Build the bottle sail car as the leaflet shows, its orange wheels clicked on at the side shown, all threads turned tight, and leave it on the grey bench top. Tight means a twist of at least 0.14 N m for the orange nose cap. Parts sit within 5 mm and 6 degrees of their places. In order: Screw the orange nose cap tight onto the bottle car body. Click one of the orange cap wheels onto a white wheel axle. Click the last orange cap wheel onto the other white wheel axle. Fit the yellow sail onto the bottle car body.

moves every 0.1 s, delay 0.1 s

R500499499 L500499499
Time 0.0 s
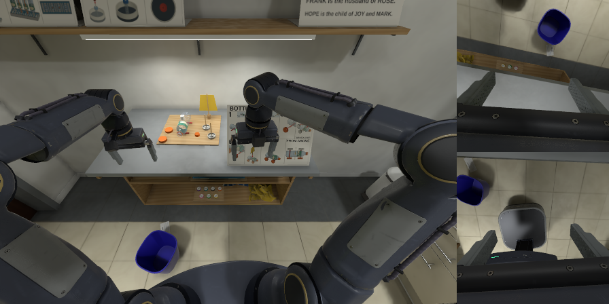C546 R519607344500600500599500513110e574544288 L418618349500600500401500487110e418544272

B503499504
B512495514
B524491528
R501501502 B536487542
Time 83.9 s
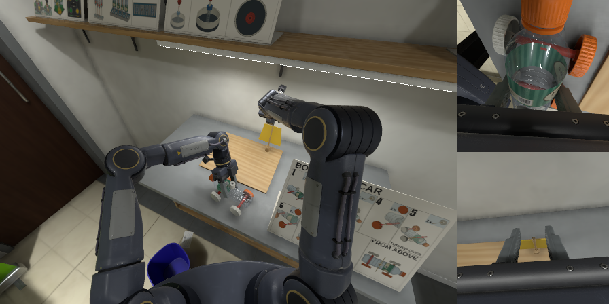C546 R554620415531572562590500455036e547549305 L503661341523585452557528577064e430592321

R502517504 L500499499
R501508501 L499495501
R500503499 L498490504
R500500499500500500464 L495482509
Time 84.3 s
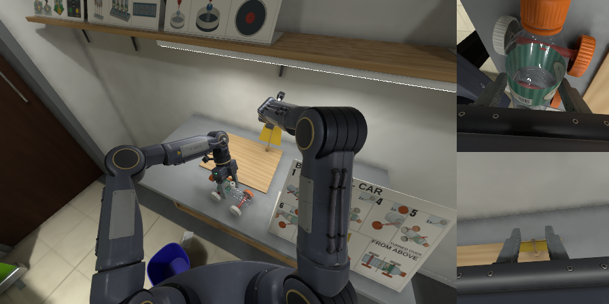C546 R555626416531572562589500455036e546552308 L503660342523585452557528577076e430592321

L492473514500501500500
L492470516
L493471514
L495480509
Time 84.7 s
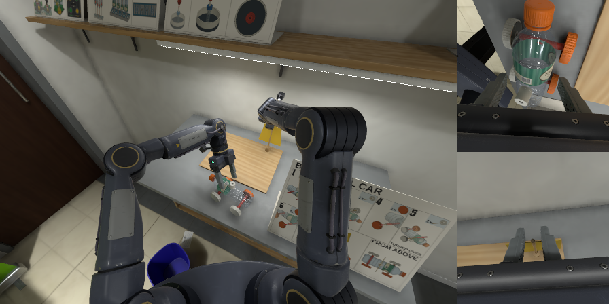C546 R555627417531572562589500455016e546552308 L500649348523585452558527577076e432589320

L497491503
L499498500
hold
hold
hold
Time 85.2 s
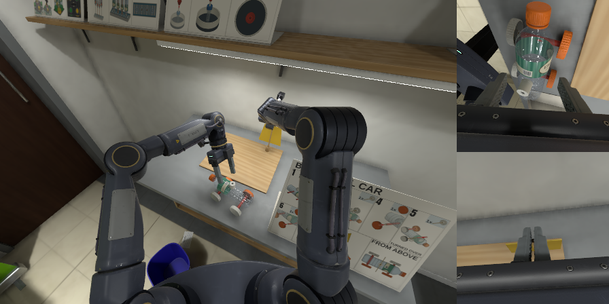C546 R555627417531572562589500455004e546552308 L499645350523585452558528577076e433588320

hold
hold
L499500499
L498500499
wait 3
R499493498 L496495502501499499500
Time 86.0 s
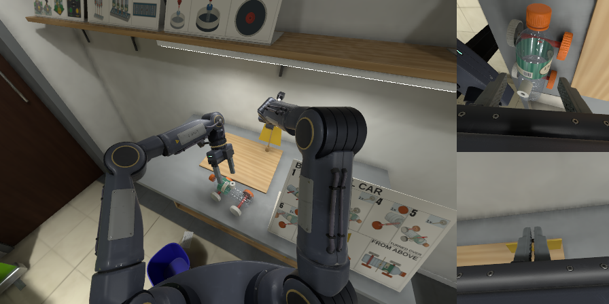C546 R555627417531572562589500455004e546552308 L498646350523585452558528577076e432588320

R499486498 L491490507502499498500
R499474498 L482481515504498497500
R499466498500499500500 L476474522505497497500
R494465492500496500500 L475473522505497497500
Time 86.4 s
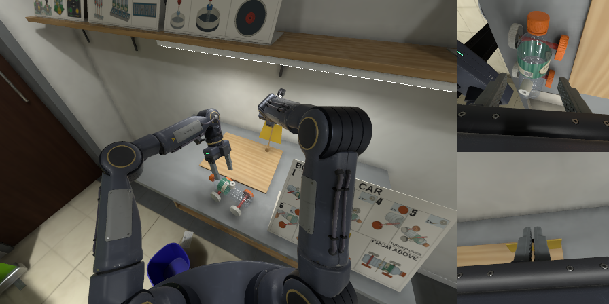C546 R554621416531572562589500455004e547551307 L495642354526585455558524578076e430586319

R489472485500492500500 L479478518504497497500
R482480477500487500500 L487486511
R477487471500483500500 L495493504
R475491467500481500500 L499497500
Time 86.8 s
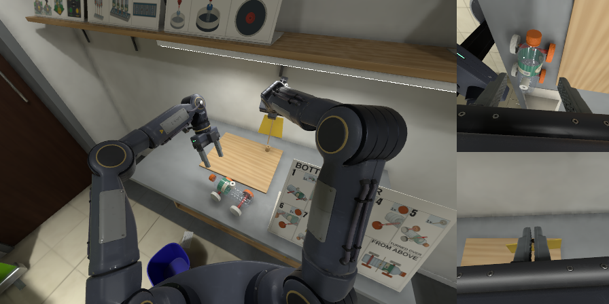C546 R550609411524572565594500465004e552545298 L486632362531587461555517582076e427584317

R474493467500481500500
R474493467500482500500
R474493466500482500500
R474492465499481500500 L500500499
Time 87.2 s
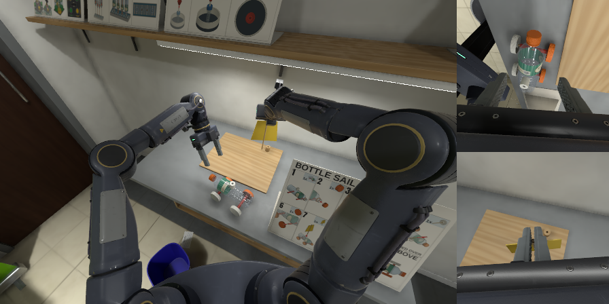C546 R539606397505571570600500492004e560540285 L486632362531587461555517582076e428584317

R474492465499481500500
R475493466500481500500
R474493465500481500500
R474493465500481500500
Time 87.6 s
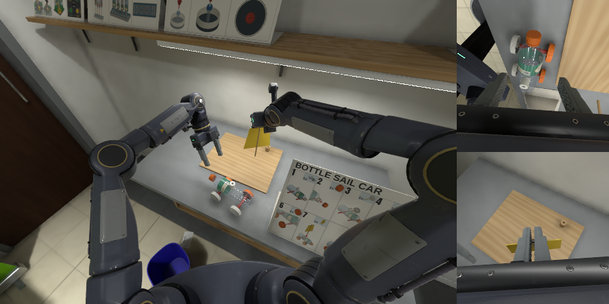C546 R528603383486571569598499521004e568538274 L486632362531587461555517582076e428584318

R474492465499481500500
R475492465499481500500
R474493465500481500500
R474493464500481500500
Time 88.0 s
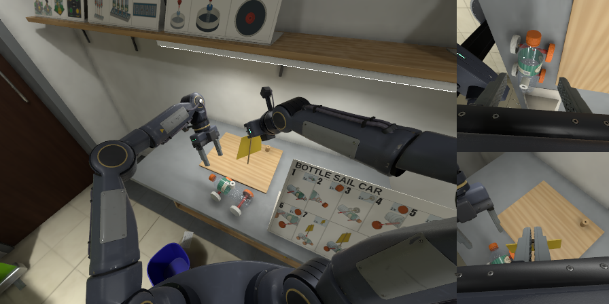C546 R518600368468572562588499547004e574538265 L486632362531587461555517582076e428584318

R475493464499482500500
R475493464500481500500
R476495466500482500500
R481498472500485501500
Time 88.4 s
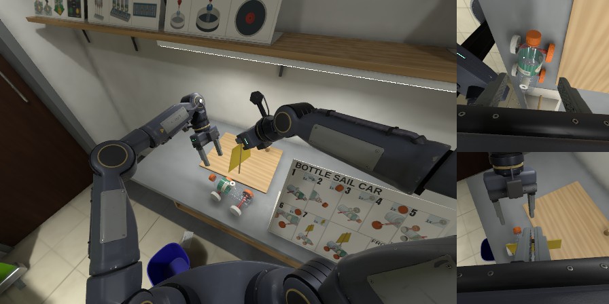C546 R507597353452572551572499569004e577539258 L486632362531587461555517582076e428584318

R486501479499489500500
R493502489499495500500
hold
hold
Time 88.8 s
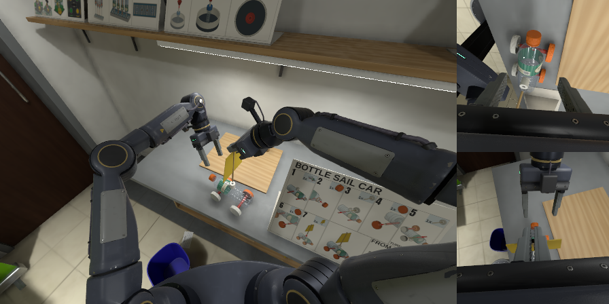C546 R501597344445572542560500580004e578539256 L486632362531587461555517582076e428584318

hold
R500500499
R500502499
R500504499
R500505499
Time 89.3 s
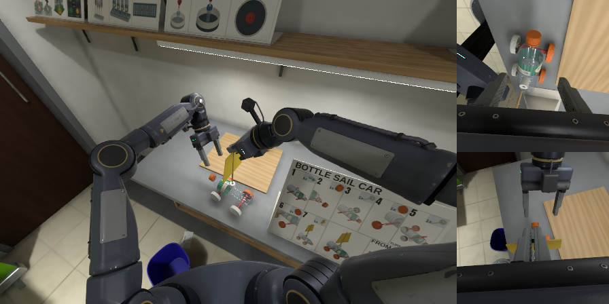C546 R501598344444572542560500580004e578539256 L486632362531587461555517582076e428584318

R500505499
R500505499
R500505499
R500504499
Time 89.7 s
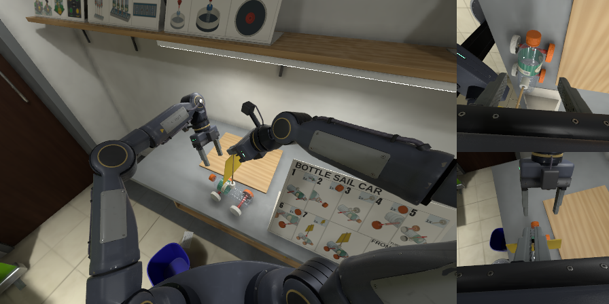C546 R501600344444572542560500580004e577539257 L486632362531587461555517582076e428584318

R500504499
R500505499
R500505498
R500505498
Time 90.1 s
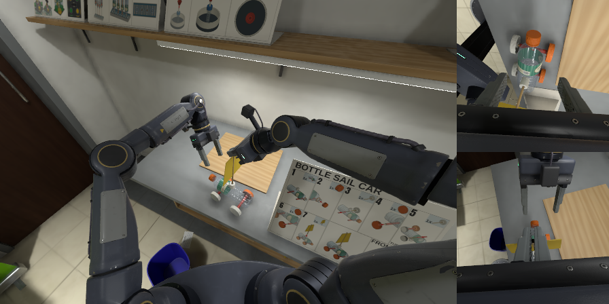C546 R501602344444572542560500580004e577539258 L486632362531587461555517582076e428584318

R500504499
R499504499
R499504499
hold
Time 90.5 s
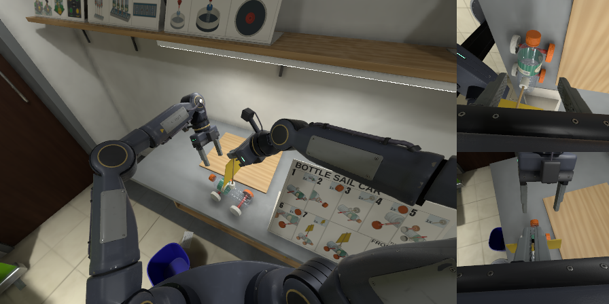C546 R501605344444572542560500580004e577539258 L486632362531587461555517582076e428584318

hold
hold
R500499499500500500532
hold
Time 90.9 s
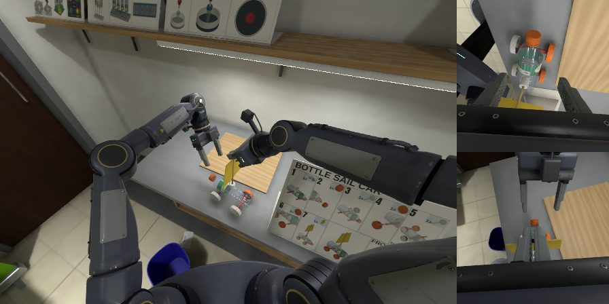C546 R501605344444572542560500580004e577539258 L486632362531587461555517582076e428584318

hold
hold
hold
hold
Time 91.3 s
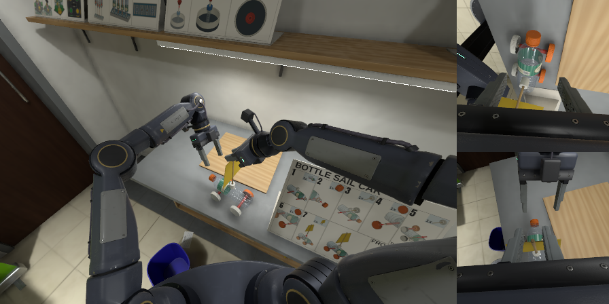C546 R501605344444572542560500580034e577539258 L486632362531587461555517582076e428584318

hold
hold
R500499498
R501495498
R502488497
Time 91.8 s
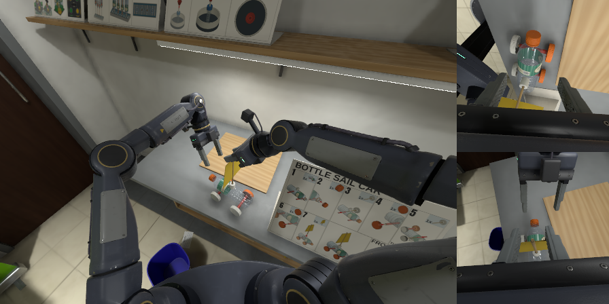C546 R501605344444572542560500580036e577539258 L486632362531587461555517582076e428584318

R503477496
R504469495
R505463494
R506461494
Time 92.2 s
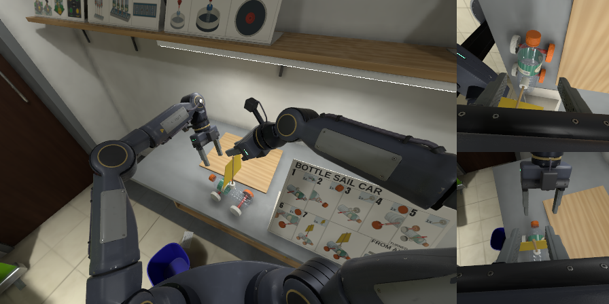C546 R503595343444572542560500580036e579540255 L486632362531587461555517582076e428584318

R505465495
R504472496
R502485497
hold
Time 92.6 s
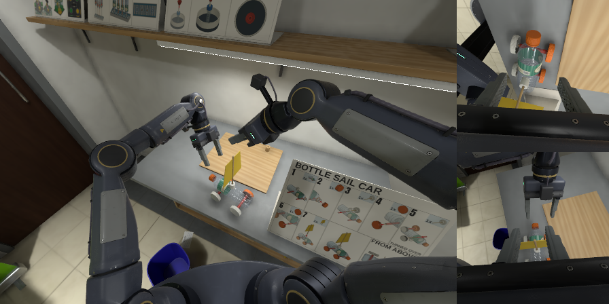C546 R505581341444572542560500580036e580540251 L486632362531587461555517582076e428584318

hold
hold
hold
hold
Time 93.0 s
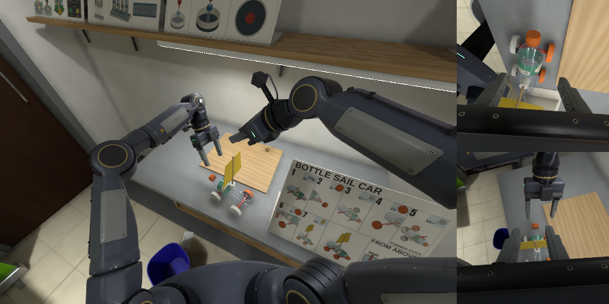C546 R505581341444572542560500580036e580540251 L486632362531587461555517582076e428584318

hold
hold
hold
hold
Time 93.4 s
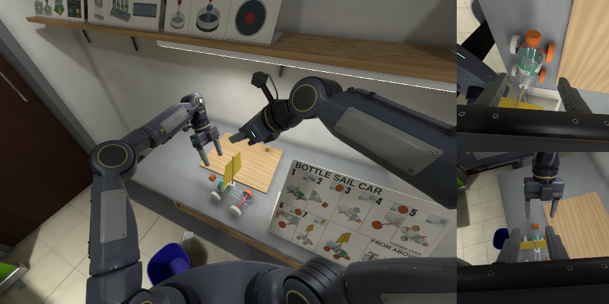C546 R505581341444572542560500580036e580540251 L486632362531587461555517582076e428584318

done
